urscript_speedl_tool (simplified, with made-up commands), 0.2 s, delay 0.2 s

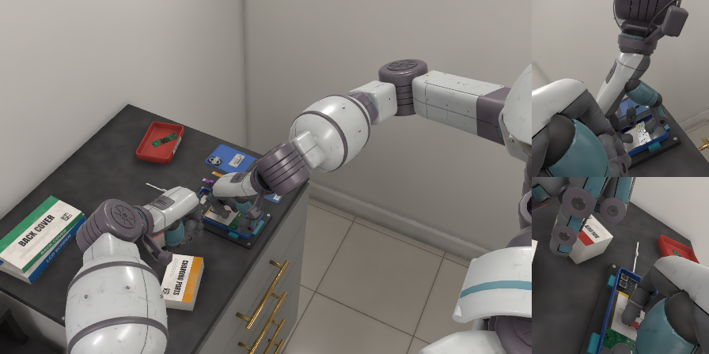R -66 991 783, 1 100 -1, -82 2 58, 14, tips 24 35 133, 25 84 136, 9 54 93. L -143 916 696, 21 96 20, -43 28 -86, 0, tips 30 -55 100, 26 -61 154, 8 -54 93. Base. Camera 1911, 0 73 68, 100 0 0

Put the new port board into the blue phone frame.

right: speedl(in_tool([-0.003, 0.000, -0.001, 0.00, 0.00, 0.00]), a=5)
right: rq_move(227)
right: set_thumb([0.000, 0.000, 0.000])
right: set_index([0.000, 0.000, 0.000])
right: set_middle([0.000, 0.000, 0.000])
left: speedl(in_tool([0.000, 0.000, 0.000, 0.00, 0.00, 0.00]), a=5)
left: rq_move(255)
left: set_thumb([0.000, 0.000, 0.000])
left: set_index([0.000, 0.000, 0.000])
left: set_middle([0.000, 0.000, 0.000])
set_base([0.000, 0.000, 0.00])
